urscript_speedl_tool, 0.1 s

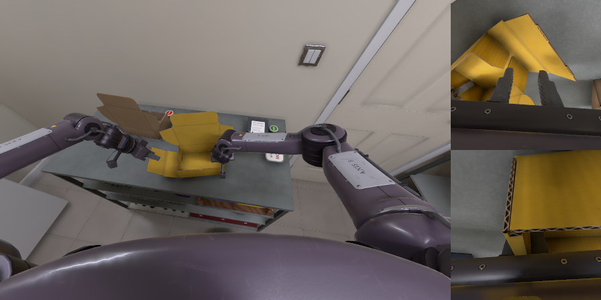R -12 686 425, 0 89 46, -99 4 -9, 11. L -325 581 372, 34 91 22, -77 14 62, 35. Base. Head -1 55. Camera 708, 0 82 57, 100 0 0

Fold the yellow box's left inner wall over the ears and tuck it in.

speedl(in_tool([0.000, 0.000, 0.000, 0.00, 0.00, 0.00]), a=5) # right
rq_move(232) # right
speedl(in_tool([0.034, 0.060, -0.025, -0.13, -0.25, -0.62]), a=5) # left
rq_move(173) # left
set_base([0.000, 0.000, 0.00])
set_head([0.00, 0.00])
